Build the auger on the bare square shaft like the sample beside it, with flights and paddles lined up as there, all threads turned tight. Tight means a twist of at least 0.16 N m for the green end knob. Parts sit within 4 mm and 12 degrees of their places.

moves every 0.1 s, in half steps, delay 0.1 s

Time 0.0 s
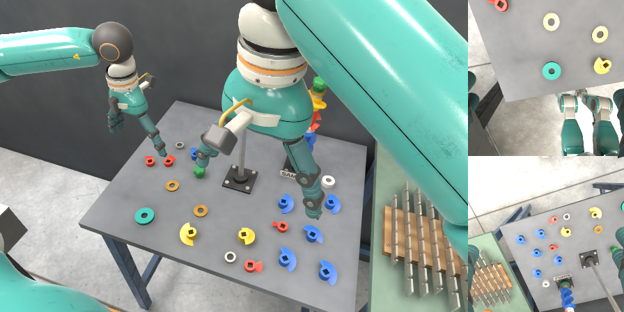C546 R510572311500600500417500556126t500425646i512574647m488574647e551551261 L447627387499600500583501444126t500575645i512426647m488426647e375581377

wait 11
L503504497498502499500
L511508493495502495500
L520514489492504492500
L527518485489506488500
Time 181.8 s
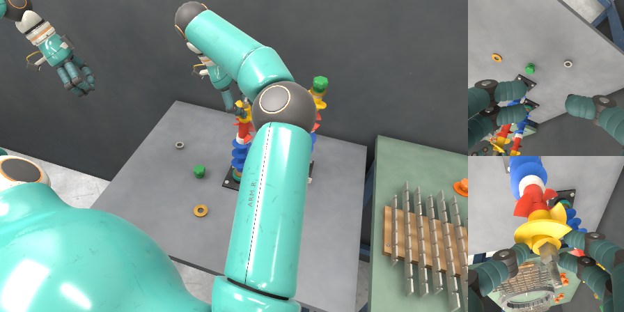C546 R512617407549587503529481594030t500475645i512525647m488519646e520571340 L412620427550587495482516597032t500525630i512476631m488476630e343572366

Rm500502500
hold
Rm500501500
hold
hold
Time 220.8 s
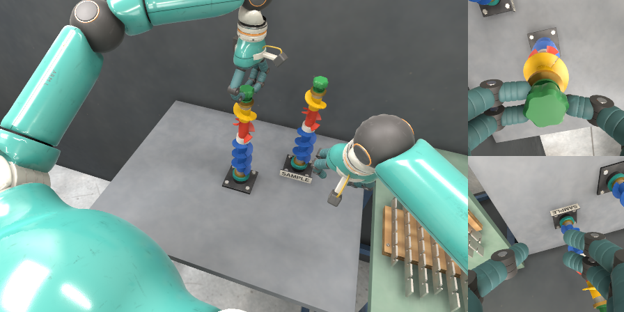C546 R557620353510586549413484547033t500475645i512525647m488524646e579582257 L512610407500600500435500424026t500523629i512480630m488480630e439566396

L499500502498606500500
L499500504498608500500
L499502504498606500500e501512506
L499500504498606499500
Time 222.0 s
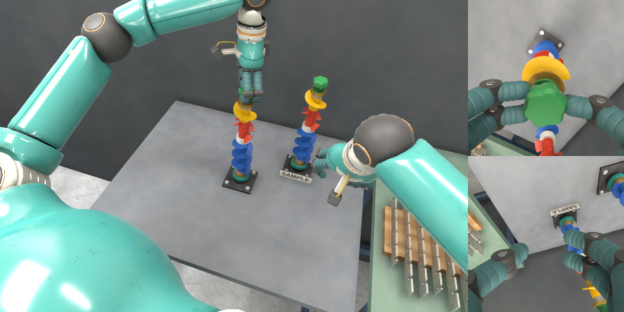C546 R557620353510586549413484547033t500475645i512525647m488524646e579582257 L512610408500600500492500600026t500522629i512479630m488479630e441573400

L505500503498606500500
L505502503498608500500e504506499
L504502501498608500500
L504500501500606500500
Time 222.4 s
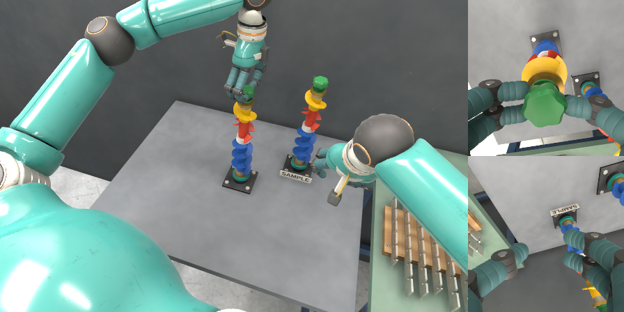C546 R557620353510586549413484547033t500475645i512525647m488524646e579582257 L512610408500600500566500576026t500522629i512479630m488479630e441575400

L504500501498598499500
L502500501498564499500
L502500501500524500500e501496498
hold
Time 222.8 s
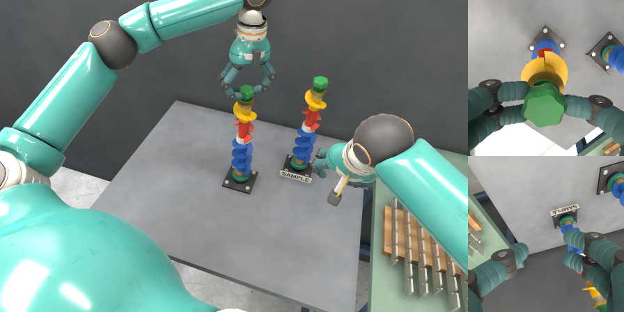C546 R557620353510586549413484547033t500475645i512525647m488524646e579582257 L512610408500600500596500528026t500522629i512479630m488479630e442578401

hold
Lt500495498i500507497m500507498
Lt500498499i500502499m500502499
Lt500501500i500499500m500499500
Lt500502500i500498500m500498500
Lt500503500i500497500m500497500
Lt500504500i500496500m500496500
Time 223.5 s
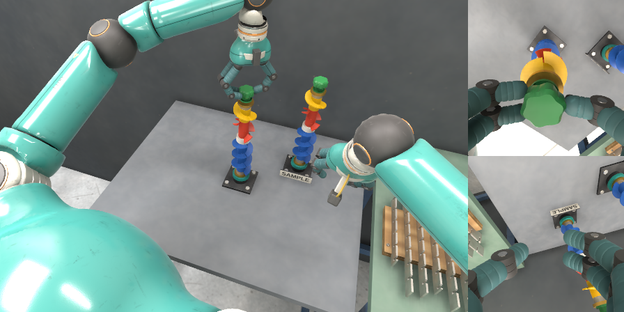C546 R557620353510586549413484547033t500475645i512525647m488524646e579582257 L512610408500600500596500528030t500524629i512476631m488476631e442577401

Lt500504501i500496500m500496500
hold
Li500499500m500499500
Lt500501500
L500500498500492500500
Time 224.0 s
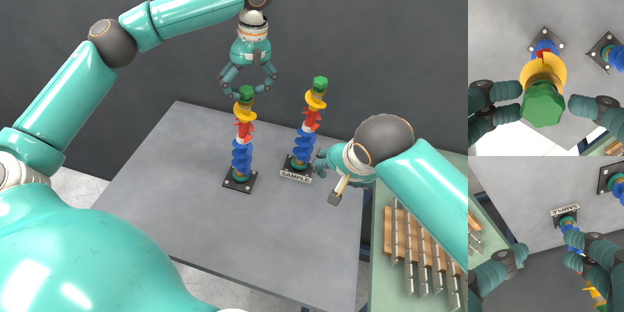C546 R557620353510586549413484547033t500475645i512525647m488524646e579582257 L513610408500600500596500528038t500528630i512472631m488472631e442577400

L500500500500456500500
L500500500502418500500
L500500500502400500500e497488497
L498500500500396500500
